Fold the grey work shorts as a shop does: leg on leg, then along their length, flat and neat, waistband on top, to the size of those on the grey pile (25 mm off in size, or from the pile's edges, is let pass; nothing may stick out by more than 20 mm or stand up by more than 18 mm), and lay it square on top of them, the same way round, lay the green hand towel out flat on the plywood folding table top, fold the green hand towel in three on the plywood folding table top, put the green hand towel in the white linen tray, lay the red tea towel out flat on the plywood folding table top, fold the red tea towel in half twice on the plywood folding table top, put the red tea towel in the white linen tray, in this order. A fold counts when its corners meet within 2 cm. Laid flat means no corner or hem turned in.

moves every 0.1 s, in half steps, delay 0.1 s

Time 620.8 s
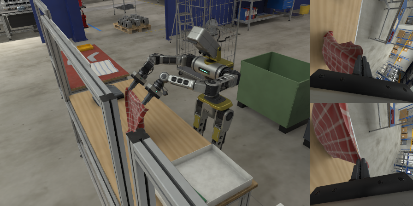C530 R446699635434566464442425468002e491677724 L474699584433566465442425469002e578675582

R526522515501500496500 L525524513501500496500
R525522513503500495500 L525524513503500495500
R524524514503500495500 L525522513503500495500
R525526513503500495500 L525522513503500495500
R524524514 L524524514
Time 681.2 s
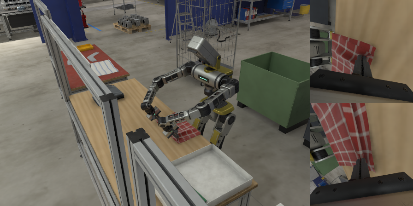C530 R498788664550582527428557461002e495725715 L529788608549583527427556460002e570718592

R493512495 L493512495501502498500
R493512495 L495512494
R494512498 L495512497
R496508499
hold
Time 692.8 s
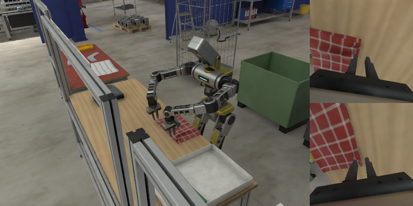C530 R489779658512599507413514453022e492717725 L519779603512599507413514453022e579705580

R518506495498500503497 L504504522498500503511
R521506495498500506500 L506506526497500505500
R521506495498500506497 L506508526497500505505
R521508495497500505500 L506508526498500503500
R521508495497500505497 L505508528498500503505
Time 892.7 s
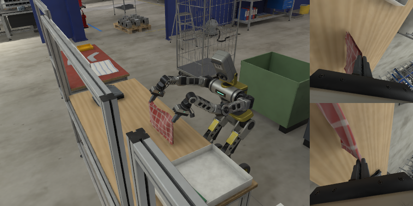C530 R480740660445583500424450459002e545724716 L520740591445583501424450459003e606735612

R511518506 L510522503
R511522508 L514524505
R513518510 L516522509
R520516510 L518518509
R522514511499500502500 L520516510499500502500
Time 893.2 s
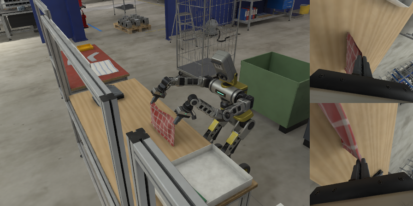C530 R483744662445584500424450459002e541728721 L523746593444583501424450459003e608744608

R520514513498500503500 L522512511498500503500
R520514513 L520512513499500504500
R522514511499500502500 L522512511
R522514511498502503500 L522516511499500502500e520526483
R520516510498502503500 L519516512498500503500e523526482
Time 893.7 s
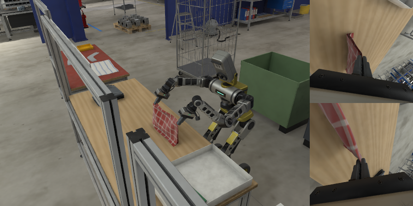C530 R489748665443582498425447460002e537732729 L529749596442581500426447459003e612754604

R520518510498500503500 L519516512496500505500
R519518512498500503500 L518518509498500503500
R517518510498500503500 L518518509499500504500
R516520509498500503500e495502524 L517518510499500504500
R516520509499500504500e496500522 L516518509498500503500
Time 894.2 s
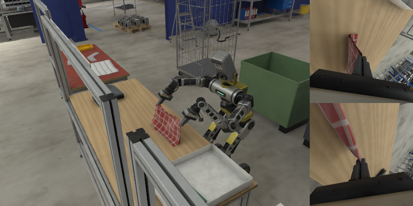C530 R494753668440580497427443461002e535737735 L535754599438579498428443461003e618762600

R517518510499500504500 L516518509498502503500
R518520509498500503500 L517520508499500504500
R516520509498500503500 L517520508499500504500
R516520509498500503500 L516520509498500503500
R516522509498500503500 L516520509498500503500
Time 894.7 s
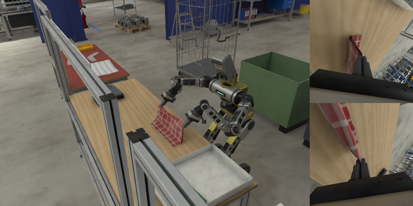C530 R499759670436577495430440462002e533739741 L539759601435576497430439462003e623770599

R517522508498500503500 L516520509498500503500
R516522509498502503500 L516520509498500503500
R516520509499502504500e498502519 L517520508498500503500
R517520508498500506500e500490517 L517520508499500504500
R517520508 L516520509499502504500
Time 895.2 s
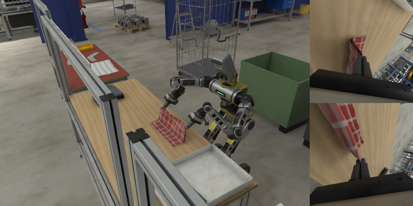C530 R503765673433574494432436464002e533742745 L544765603433574495433436463003e629776598

R516522509498500503500 L516520509498500503500
R516522509498500503500 L516520509498500503500
R516520509498500503500 L516518509496500505500
R517518508496500505500 L517518508496500505500e522526504
R516520509498500506500 L516520509499500504500
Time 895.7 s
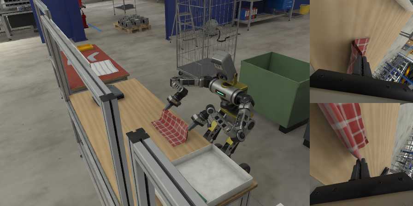C530 R508770675431572492435433465002e533743749 L548770606430571493435432465003e635782597

R516520509498500506500 L516522509499500504500
R517520508 L517522508496500505500
R517520508498500503500e500496510 L517520508496500505500
R516522509496500505500e501490508 L516520509498500503500
R516520509496500505500e500498510 L516520509498500503500
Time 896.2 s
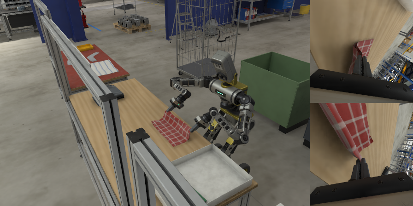C530 R512776678427568490438429467002e532745752 L553776608426567491439428467003e643789598

R516520509498500503500 L516520509498500506500
R517520510499500504500 L516520509498500506500
R516520509498500506500e500500503 L516520509498500503500
R517520508496500505500e500488503 L518520509498500503500
R517518508496500505500e501492498 L518520509498500506500
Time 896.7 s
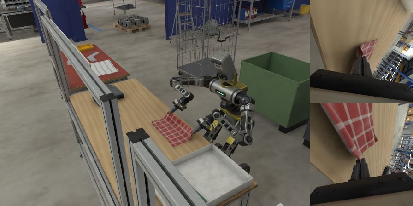C530 R517782680424564488442425468002e533746754 L557782611424564490442425468003e650793600

R517518510498500506500e500492500 L516520509498500506500
R517520510498500506500e501488496 L516520509495500506500
R518520509495500506500e501484496 L517520510495500506500
R517518508495500506500e502486491 L517520510498500506500
R516516509496500505500e502486491 L517516508496500505500
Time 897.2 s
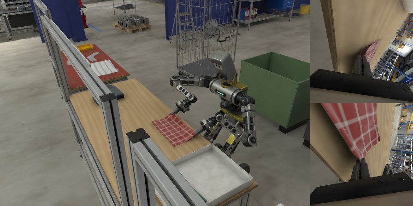C530 R522787683421559486446421471002e533742754 L562787614420559488446421471003e660798602

R511510506e502488491 L511510506
R503504502499500502500e502498494 L503504502499502502500
hold
hold
hold
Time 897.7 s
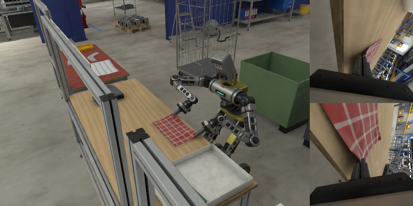C530 R524789684419557485448419472002e533740752 L564789614419557488448419472003e665799603

hold
R502502501 L502504501
R503506502500500503500e502494491 L505506504500498503500
R505508504499500504500e502486487 L508508503
R505506504498500503515e503488490 L506506502498500503515
R502502501 L500500500499500502500
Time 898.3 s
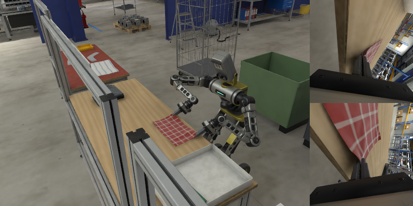C530 R524790684418556485449418472002e533739751 L565790615418556487449419472003e667800603

R498496499 L497496498
R495494496 L497498498
R494494498 L495496496
hold
R502498501 L502498501
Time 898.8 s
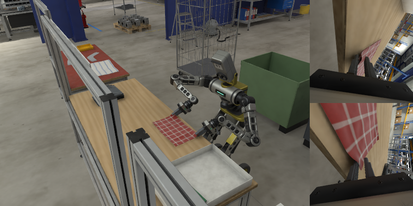C530 R524789684418555485450418473017e533738751 L564789614418555487450418472018e666799603

R512498504501500498500 L511498506
R520498507e503486490 L521498508501500498500
R524496511502500497500e503478492 L524498511501500496500
R524494511502500494500e503480500 L523496512502500494500
R523494512502498491500e504486505 L523492512503498492500
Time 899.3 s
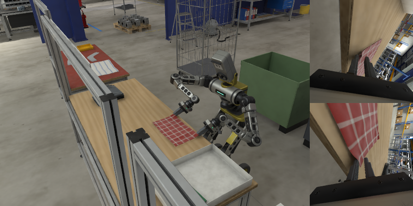C530 R527789685419556485449419472017e533735750 L567789616418556487449419472018e668799603

R522490511503496490503 L520488513504498491500
R516486509502494487503 L513484510504498488500e466494495
R509482504502494484500 L507482508505496484503e449492492
R505478504502494484500 L502478507505496484500e448480483
R503476502502496484500 L500478507505496486500e453470480
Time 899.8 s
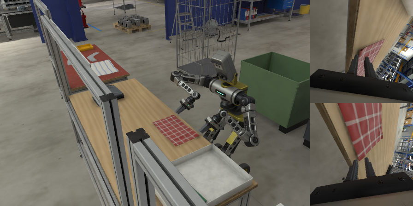C530 R532785688426566484441426468020e534731755 L572785619425565487441426468021e662797601

R502478501502496487500 L500476507504498488500e457470481
R499476502501496488503 L498476506503498490500e459468482
R499476502500496490500 L498476506503498490500e462468484
R500476500500496490500 L498476506502498491503e465468486
R500476500502496491500 L496476505502498491500e467468488
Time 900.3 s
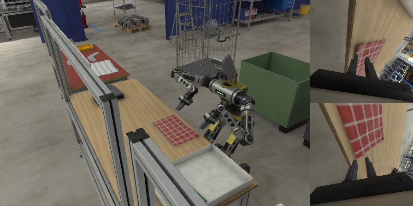C530 R533778689436574482434434465023e536728763 L572779621433574488434434464021e650789596

R499476502502496491500 L496478505503498492500e470470490
L498486503e484480495
R500496500
L500500500500500500500
hold
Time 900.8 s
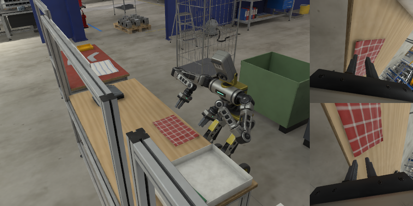C530 R533774689441578481431438462023e537726766 L572774622437577488431438462024e644783594

hold
hold
R499498504496512489500 L494496508496512495500e493482492
R497496508492524481503 L486494515493526490500e489462484
R496496509490528480500 L482496517491530486500e485456484
R497498508493528480500 L484498518492528487503e485458486
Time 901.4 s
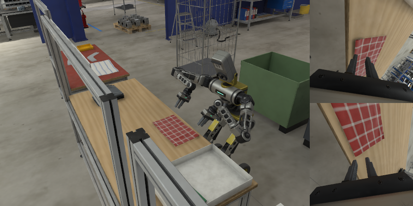C530 R532773690445582483424443471026e537726766 L570773624440579492425440470024e643779592

R497498508493528480500 L484496518492528487500e483460490
R498500509491528478500 L482496517492530487500e486462489
R498500509490528480500 L484498518492530487500e483460492
R498498509492528481503 L484498518494528488500e485460494
R498498509493528480500 L481498518493528490500e482462497
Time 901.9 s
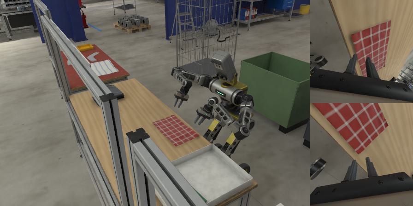C530 R532773692458590489409458498026e537727768 L566773628450586501414450498027e638767589

R497500510491528478500 L481500518491528488500e476464502
R497500510491528478500 L483500520492528487500e468472509
R498500509492528481500 L481498518492530487500e465480514
R498500509492528481500 L481500518492530487500e468474513
R498500509491528478500 L481500518492528487500e472466511
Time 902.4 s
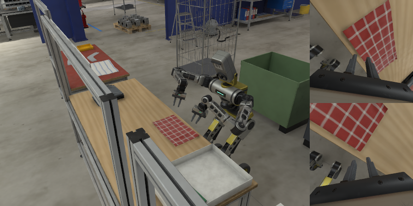C530 R531773694474596491406477526029e538729771 L561773634461592506411461526027e630758591

R500502510491528478500 L481500518491528488500e468472516
R500504510492528481503 L480502520491528488500e471472516
R501502508492526481500 L482504521492528487500e467474520
R500502510491526478500 L480504520492528487503e470472520
R502504511491528478500 L480504520492530487500e469468522
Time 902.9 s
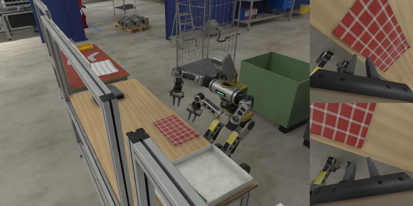C530 R531773697490599487414498551032e538731775 L555773639475597508418475552027e621750595

R502506511491528478500 L480504520491528488500e471466526
R503506510492528481500 L480506520493528490500e470474527
R502508511492528481500 L478506519494528488500
R503508512491528478500 L480506520492528487500e464478538
R503508512491528478500 L479508522491528488500e470470537
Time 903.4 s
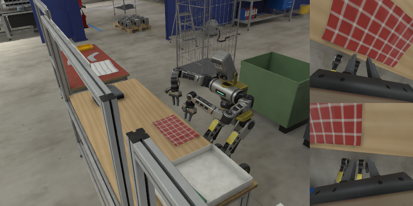C530 R532775700506598479433519572032e540734782 L550775644489599506434489574030e612743603

R503506512492528481500 L477508520491528488500
R504506511492526481500 L480506520493528490500e469482542
R502506507495514486500 L488504513496516492500e481484528
R502502501498504496500 Le497494508
hold
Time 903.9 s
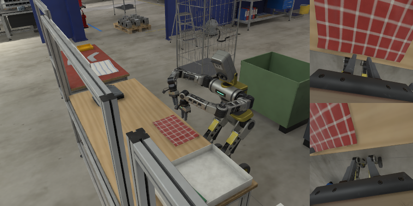C530 R532777703516594470455534582032e543738788 L545776650500600500452500588030e605737613

hold
hold
hold
R500496500 L500496500
R500482500e498482499 L500484500500502500500e500484500
R500466500e500464500 L500468500e500466500
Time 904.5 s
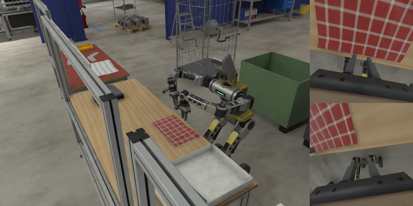C530 R533777703517594469456535583032e543738788 L544776650501600500452500588030e605737613

R500456500e501456498 L500456500e500456500
R500452500e500458497 L500450500e500456500
R500452500e500456497 L500450500e500454500
R500454500e498456499 L500456500e500456500
R500458500e500456500 L500460500e500458500
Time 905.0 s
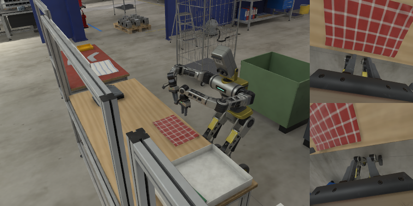C530 R533766703517594469456535583032e543727788 L544765650500600500453500588030e605725614

R500468500e500460500 L500466500e501462498
R500482500e500472500 L500482500e501476498
L500496500
hold
hold
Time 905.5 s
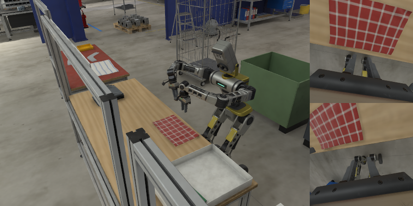C530 R533757703517594469456535583032e543718788 L544757650501600500453500588030e605717613

hold
hold
hold
L503500502
L505500504 B502500500
L505500504 B504500501
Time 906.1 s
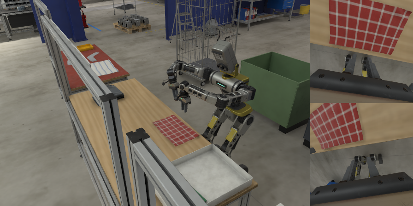C530 R533757703517594469456535583032e543718788 L545757650501600500453500588030e605717613

R498500499 L506500505 B505500501
L510500507 B506500501
L511498508 B507500501
L513500510 B508500501
L514500511 B509500501
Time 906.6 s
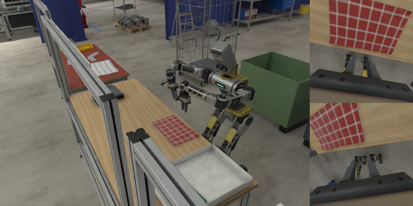C530 R530757701517594469455535582032e541718786 L545757650500600500453500588030e603717611

L516500512 B510500501
L516500512 B510500501
R501500498 L518500513 B511500502
L521500516 B512500502
L521500516500502500500 B513500502
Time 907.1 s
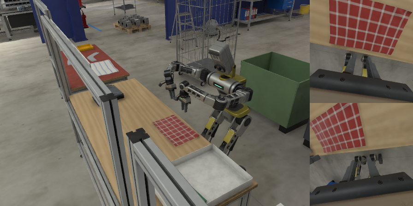C530 R526757698517594469455535582032e536718783 L545757650500600500452500588030e600718606

L522500517 B514500502
L524500518 B515500502
L524500518 B515500502
L524500518 B515500502
L525500520 B516500502
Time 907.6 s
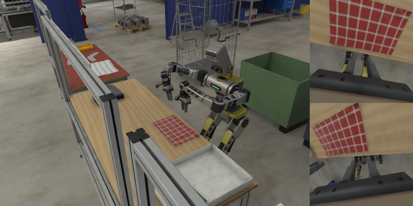C530 R519757692517594470454535582032e528718777 L545757650500600500452500588030e595718600

L525500520500502500500 B516500502
R498500499 L525500520 B517500502
L527500521 B517500502
L527500521 B517500503
R501500498 L527500521 B516500503
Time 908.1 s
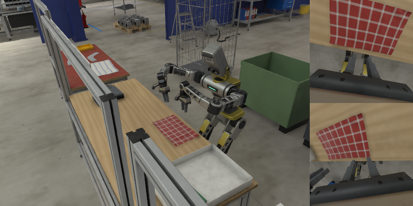C530 R511757686517594470454535581032e520718772 L545757649500600500452500588030e589718595

L525498520500502500500 B516500502
R500500500 L524500521 B516500502
L525500523 B517500502
L525500520 B516500502
L523500519501502498500 B515500502
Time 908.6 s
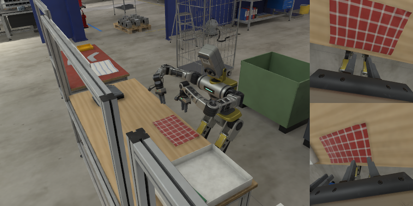C530 R504757680518594470453535581032e511718765 L545757650500600499452500588030e582717590

L523500519 B515500502
L523500519 B515500502
L522500518 B514500502
L520500516 B513500502
L520500516 B512500502
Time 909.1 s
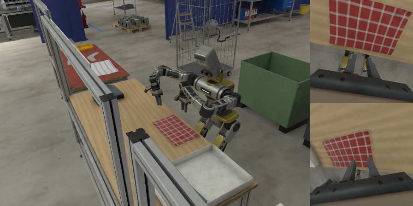C530 R497757674518594470452535581032e504718760 L545757649501600500452500588030e575717586

L519500515500502500500 B512500502
L517500514 B511500502
L515500513 B510500501
R502500501 L514500511 B509500501
L512500510 B508500501
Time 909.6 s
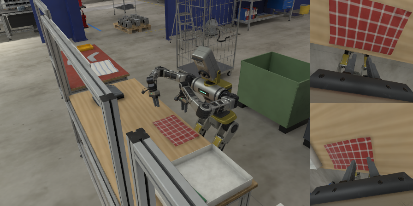C530 R492757670518594470452535580032e498718756 L544757650500600500452500588030e569717583

L511500509 B507500501
L509500508500502500500 B506500501
R499500502 L506500505 B505500501
L505500504 B504500500
R500500503 L503500505
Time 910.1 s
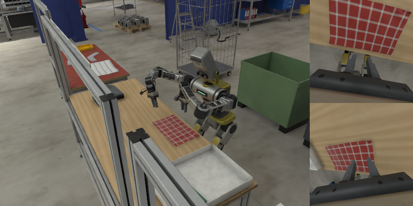C530 R489757668518594470451535580032e495718753 L544757649500600500453500588030e566716582

hold
L502500501
hold
R500500497 L501500498
hold
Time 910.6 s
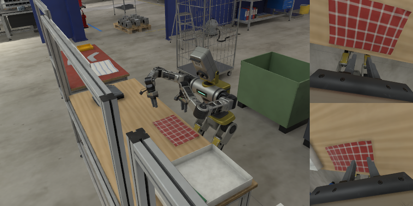C530 R488757668518594470451535580032e495718754 L544757650500600500453500588030e565716582

hold
hold
E496506
E482528
E464555
E452574
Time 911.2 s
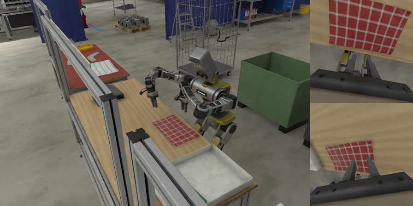C530 R488757668518594470451535580032e495718753 L545757650500600500453500588030e565716582

E455570
E470546
hold
hold
hold
